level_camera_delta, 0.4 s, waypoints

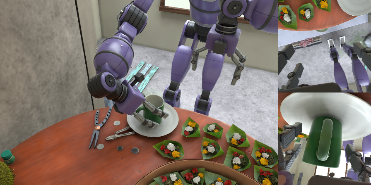R 56 594 617, 67 69 28, -38 -1 92, 109. L 267 462 662, 0 100 0, -90 0 43, 128. Camera 1403, 0 64 77, 100 -1 0

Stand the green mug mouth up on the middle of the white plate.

R480464491495500511506 L500500500
